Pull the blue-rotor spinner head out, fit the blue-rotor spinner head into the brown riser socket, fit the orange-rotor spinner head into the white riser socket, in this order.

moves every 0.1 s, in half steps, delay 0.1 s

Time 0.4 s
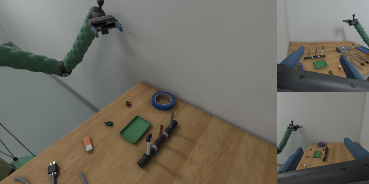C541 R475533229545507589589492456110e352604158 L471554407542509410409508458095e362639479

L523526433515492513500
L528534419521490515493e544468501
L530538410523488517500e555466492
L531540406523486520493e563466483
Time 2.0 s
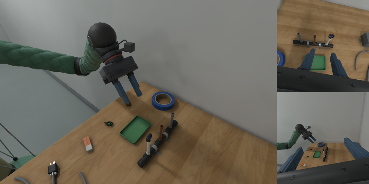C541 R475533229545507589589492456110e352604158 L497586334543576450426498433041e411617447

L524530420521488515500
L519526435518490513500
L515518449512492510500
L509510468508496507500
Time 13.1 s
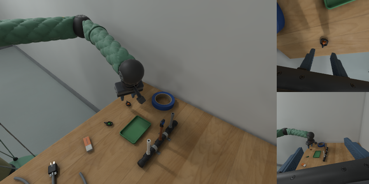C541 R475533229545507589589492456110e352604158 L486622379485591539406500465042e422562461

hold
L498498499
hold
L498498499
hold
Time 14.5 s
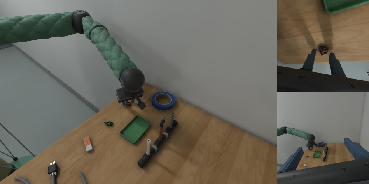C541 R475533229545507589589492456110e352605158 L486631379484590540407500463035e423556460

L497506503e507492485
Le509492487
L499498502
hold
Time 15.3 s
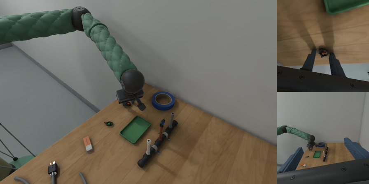C541 R475533229545507589589492456110e352605158 L486632380484590540407500463027e423552459

hold
hold
L499490502
L498480499497500497500
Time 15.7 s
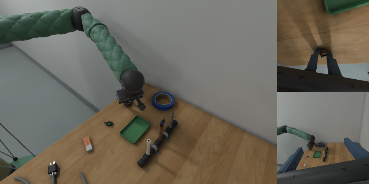C541 R475533229545507589589492455110e352605158 L486632380484590540407500463023e423552459

L502468486491498492500
L506462468482494487500
L514460444470490480500
L520460422458488472500
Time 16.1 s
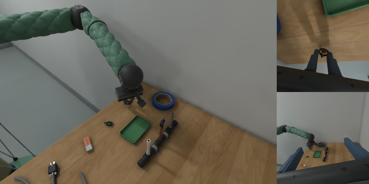C541 R475533229545507589589492456110e352605158 L487627376488593534408502461023e422550461

L524458407451486465500
L527458404446484464500
L530458401445484463500e492524512
Re512504508 L528456400443484462500e493530508
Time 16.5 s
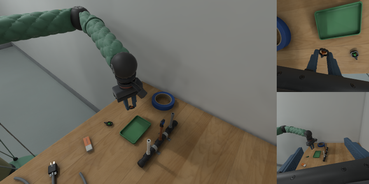C541 R475533229545507589589492456110e352605158 L492619359508600503413508451023e420553464

L528452400445484460500
L530450401445484460500
L530450401443484462500
L528448403443484462500
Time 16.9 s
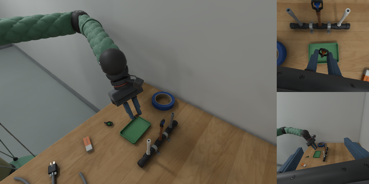C541 R475533229545507589589492456110e352605158 L498610338535589469422509438023e419559467

L527452410448484463500
L526456414451486465500e512574465
L520472430461488472500e511572462
L516486453473492479500e509562465
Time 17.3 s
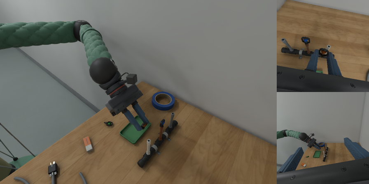C541 R475533229545507589589492456110e352605158 L505600319559561447431503427023e419571463

L511498472484496488500
L506504490
L501504498
hold
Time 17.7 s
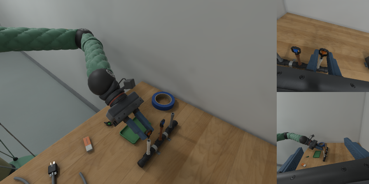C541 R475533229545507589589492456110e352605158 L508600312566548442434500425023e420579460

hold
L499498502
hold
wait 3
L497496503
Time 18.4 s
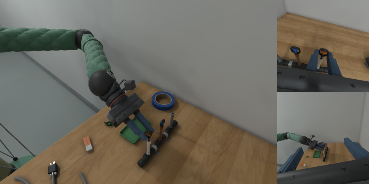C541 R475533229545507589589492455110e352605158 L508600312566548442434500425023e420580459

L496496505
hold
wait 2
L499498502
L500502500500500497500
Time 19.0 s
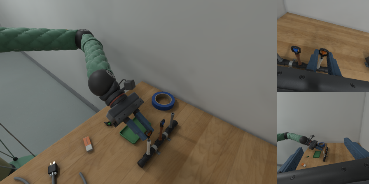C541 R475533229545507589589492456110e352605158 L508600312566548442434500425023e420579460

L500504500
L497508500
L499508502
L497510503
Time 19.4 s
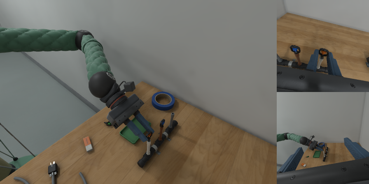C541 R475533229545507589589492456110e352605158 L508602312566548442434501425023e420581459

L497508503
L497512503
L497514503
L497516503
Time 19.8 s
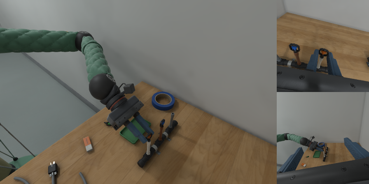C541 R475533229545507589589492455110e352605158 L508603312567547442434501425023e419583459

L497518503
L497522503
hold
L497510503e508492491
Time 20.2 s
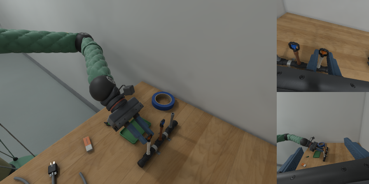C541 R475533229545507589589492456110e352605158 L508604312567546442434501425023e419584459

L497506503
L497502503
L497498503
L497494503
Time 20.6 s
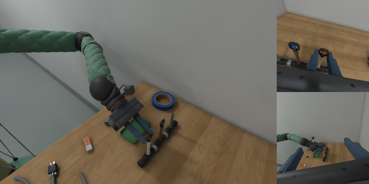C541 R475533229545507589589492456110e352605158 L508604312566547442434501425023e419583459

hold
L497492503
hold
hold
L497496503
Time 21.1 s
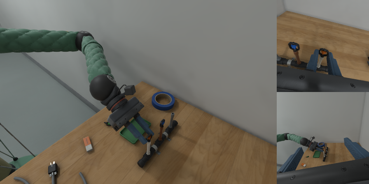C541 R475533229545507589589492455110e352605158 L508604312566548442434500425023e420582459

hold
hold
hold
L497496503500500500525
hold
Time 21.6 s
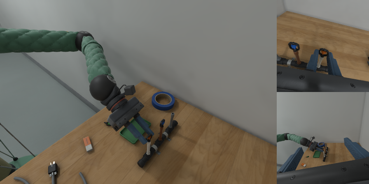C541 R475533229545507589589492456110e352605158 L508604312566548442434501425023e420582459

hold
hold
hold
hold
L496496502
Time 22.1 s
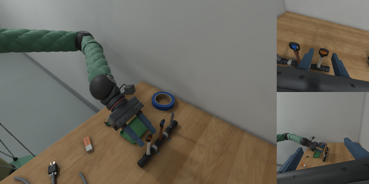C541 R475533229545507589589492456110e352605158 L508604312566548442434501425048e420582459

L491490508
L483482517
L472474526
L463466534
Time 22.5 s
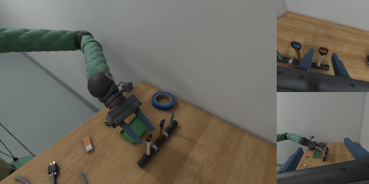C541 R475533229545507589589492456110e352605158 L506602314566548442434501425048e419581461

L453454539e481476537
L451446545e479472540
L452444543e480470536
L457448537e480476536
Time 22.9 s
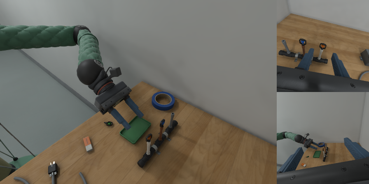C541 R475533229545507589589492455110e352605158 L497593322566548442434501425048e414577469

L471462528e487484521
L483478517e495490509
L492490506
hold
